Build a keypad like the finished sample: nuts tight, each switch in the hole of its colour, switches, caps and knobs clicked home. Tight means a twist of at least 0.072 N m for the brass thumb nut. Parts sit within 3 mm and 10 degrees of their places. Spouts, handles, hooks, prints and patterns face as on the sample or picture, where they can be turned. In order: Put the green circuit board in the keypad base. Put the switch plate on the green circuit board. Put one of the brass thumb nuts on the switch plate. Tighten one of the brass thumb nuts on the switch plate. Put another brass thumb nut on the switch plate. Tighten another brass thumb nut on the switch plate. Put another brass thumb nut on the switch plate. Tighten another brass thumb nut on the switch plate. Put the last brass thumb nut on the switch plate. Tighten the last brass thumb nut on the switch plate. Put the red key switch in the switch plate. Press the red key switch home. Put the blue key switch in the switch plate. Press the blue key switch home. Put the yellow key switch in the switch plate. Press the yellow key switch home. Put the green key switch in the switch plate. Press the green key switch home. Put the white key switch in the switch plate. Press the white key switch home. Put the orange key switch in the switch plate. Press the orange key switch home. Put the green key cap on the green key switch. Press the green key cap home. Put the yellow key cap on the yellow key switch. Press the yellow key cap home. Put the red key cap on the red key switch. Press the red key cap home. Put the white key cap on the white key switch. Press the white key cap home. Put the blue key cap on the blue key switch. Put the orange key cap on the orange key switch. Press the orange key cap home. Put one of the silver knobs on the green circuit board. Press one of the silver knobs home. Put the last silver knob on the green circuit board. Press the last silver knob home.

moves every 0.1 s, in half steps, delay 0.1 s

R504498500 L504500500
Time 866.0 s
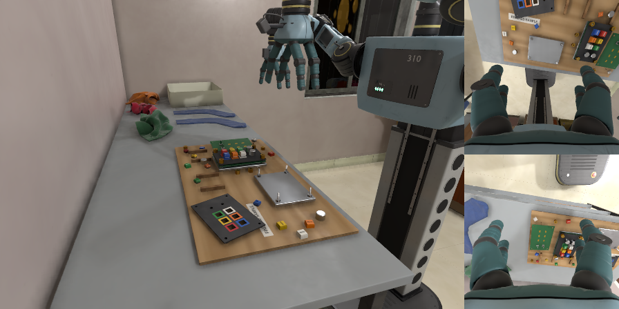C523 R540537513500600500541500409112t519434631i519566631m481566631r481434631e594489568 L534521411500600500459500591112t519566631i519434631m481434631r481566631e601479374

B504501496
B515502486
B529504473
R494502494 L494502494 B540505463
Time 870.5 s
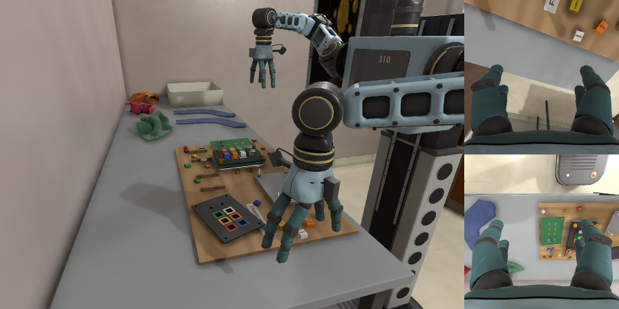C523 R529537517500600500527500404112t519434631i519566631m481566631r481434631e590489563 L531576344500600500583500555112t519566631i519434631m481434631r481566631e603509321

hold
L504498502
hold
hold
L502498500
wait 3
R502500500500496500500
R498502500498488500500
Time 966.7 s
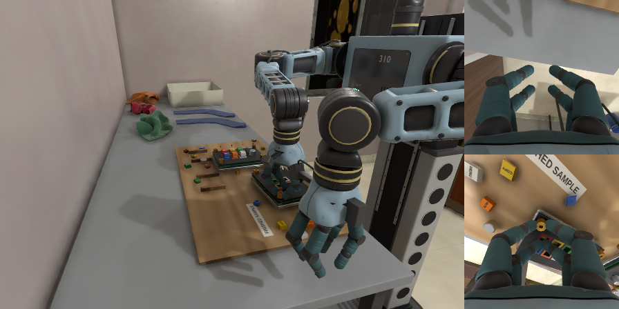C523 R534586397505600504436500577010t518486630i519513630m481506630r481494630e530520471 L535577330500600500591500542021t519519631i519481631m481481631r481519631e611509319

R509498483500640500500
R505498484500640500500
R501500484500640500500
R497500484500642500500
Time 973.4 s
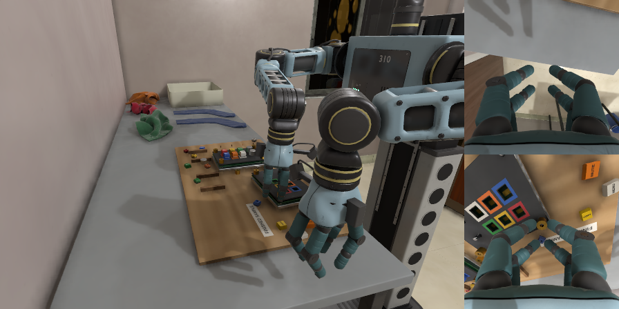C523 R526586395494600501488500401014t519485631i519516631m481511631r481491631e530518470 L535577330500600500591500542021t519519631i519481631m481481631r481519631e611509319

Ri500499500m500496500r500504500
Rm500496500
Rt500502500i500496499m500497499r500503499
Rt500505498i500491497m500493496r500508496
Rt500508497i500487495m500488494r500513493
Ri500487495m500488494
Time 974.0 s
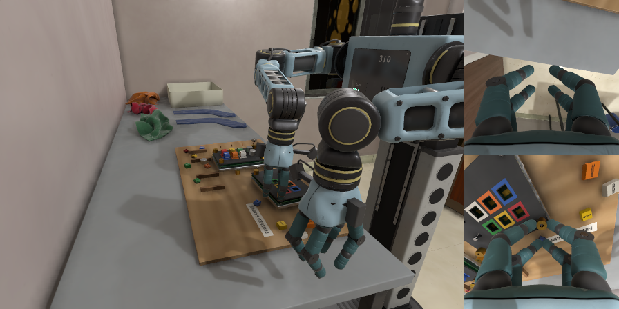C523 R526586395494600501488500401011t519486630i519514631m481507631r481495631e530518470 L535577330500600500591500542021t519519631i519481631m481481631r481519631e611509319

Ri500487495
R502498504500508500500t500507497r500512494
R503498508500542500500
R505498516500580500500
R507498520500614500500
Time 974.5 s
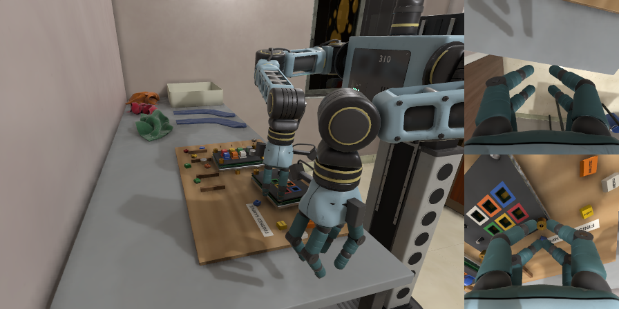C523 R526586395494600502469500405010t519487630i519513631m481507631r481495631e530518470 L535577330500600500591500542021t519519631i519481631m481481631r481519631e611509319

R512498521500634500500
R517498519500644500500
R521498516500650502500
R523498512500650502500
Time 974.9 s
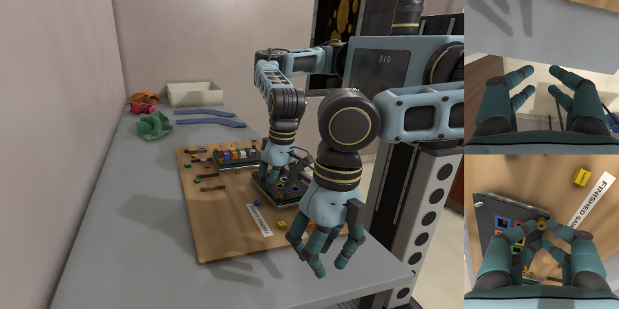C523 R529586398497600505411500455010t518487630i519513631m481507631r481495631e530519471 L535577330500600500591500542021t519519631i519481631m481481631r481519631e611509319

R525498508500650500500
R524498502500650500500
R524498498500650500500
R523498492500650500500
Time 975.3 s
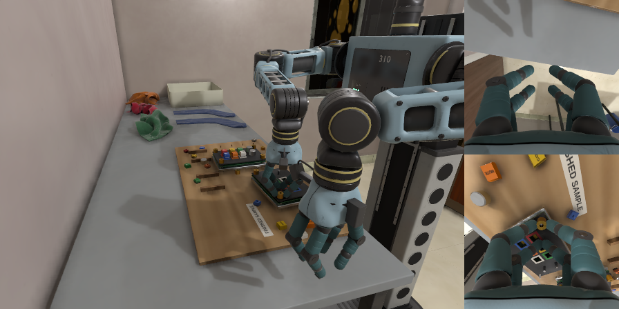C523 R532586398502600506408500538010t518487630i519513631m481507631r481495631e530520471 L535577330500600500591500542021t519519631i519481631m481481631r481519631e611509319

R521498488500650500500
R517498485500650500500
R513498483500650500500
R507498481500650502500
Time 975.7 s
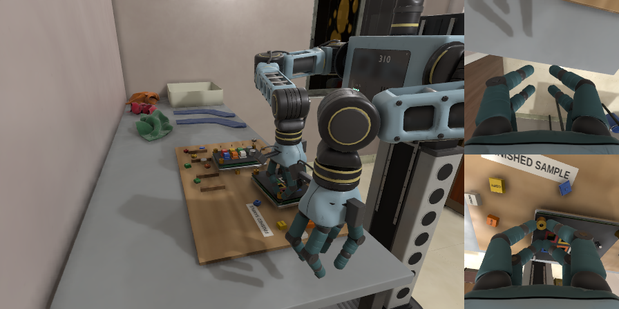C523 R535586396506600502468500595010t518486630i519513631m481507631r481495631e530521471 L535577330500600500591500542021t519519631i519481631m481481631r481519631e611509319

R503496480500650502500
R499496480500650502500
R493496480500652500500
R489498483498652500500
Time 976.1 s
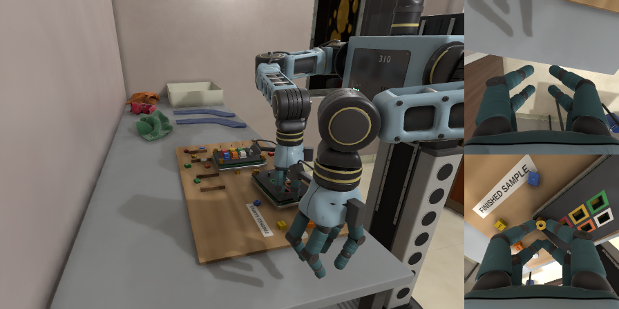C523 R535586392505600498551499586010t518486630i519512631m481507631r481495631e531521470 L535577330500600500591500542021t519519631i519481631m481481631r481519631e611509319

R485498487498650502500
R481498491500650502500
R480496495500650502500
R478496500500650500500
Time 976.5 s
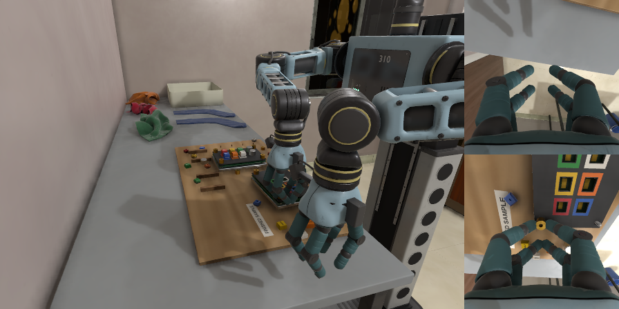C523 R532586390501600494599500517010t518486630i519512631m481507631r481495631e531521469 L535577330500600500591500542021t519519631i519481631m481481631r481519631e611509319

R478496506500650500500
R479498512500650500500
R481498515500648502500
R485498517500636502500
